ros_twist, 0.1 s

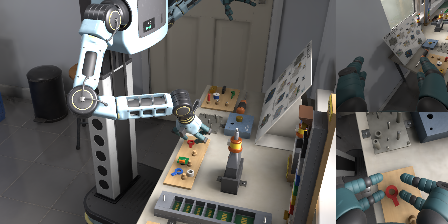R 357 -130 18, 2 47 -88, 100 -4 0, 29, tips 19 -22 109, 19 23 109, -19 22 109, -19 -22 109. L 286 498 323, 84 -40 -36, -52 -78 -35, 112, tips 19 66 131, 19 -66 131, -19 -66 131, -19 66 131. Base. Camera 854 -1223 834, -42 75 -51, 88 48 0

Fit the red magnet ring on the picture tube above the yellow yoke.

right_twist: {linear: {x: -0.006, y: 0.007, z: -0.005}, angular: {x: 0.00, y: 0.00, z: 0.00}}
right_gripper: {position: 0.029}
right_thumb: {thumb_x: 0.000, thumb_y: 0.000, thumb_z: 0.000}
right_index: {index_x: 0.000, index_y: 0.000, index_z: 0.000}
right_middle: {middle_x: 0.000, middle_y: 0.000, middle_z: 0.000}
right_ring: {ring_x: 0.000, ring_y: 0.000, ring_z: 0.000}
left_twist: {linear: {x: 0.000, y: 0.000, z: 0.000}, angular: {x: 0.00, y: 0.00, z: 0.00}}
left_gripper: {position: 0.112}
left_thumb: {thumb_x: 0.000, thumb_y: 0.000, thumb_z: 0.000}
left_index: {index_x: 0.000, index_y: 0.000, index_z: 0.000}
left_middle: {middle_x: 0.000, middle_y: 0.000, middle_z: 0.000}
left_ring: {ring_x: 0.000, ring_y: 0.000, ring_z: 0.000}
cmd_vel: {linear: {x: 0.000, y: 0.000}, angular: {z: 0.00}}
